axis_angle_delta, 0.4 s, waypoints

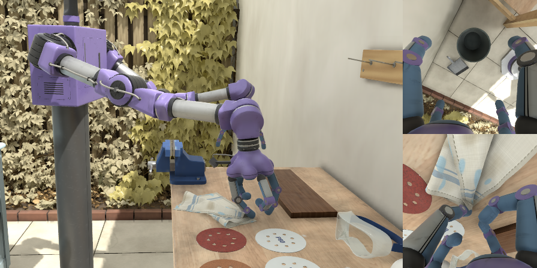R 776 -566 905, 14 -6 -99, 89 45 10, 30, tips 0 -7 177, 34 0 133, 0 42 179, -34 0 132. L 737 258 892, 0 0 -100, 0 -100 0, 195, tips 0 110 179, 110 0 179, 0 -110 179, -110 0 179. Camera 717 -1598 1354, -9 97 -22, 99 10 3

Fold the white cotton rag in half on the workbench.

right position: -2.6 0.2 3.2; rotation: 0.42 0.80 -0.43 5.4; gripper: 3.0; thumb: 0.0 0.0 0.0; index: 0.0 0.0 0.0; middle: 0.0 0.0 0.0; ring: 0.0 0.0 0.0
left position: 0.0 0.0 0.0
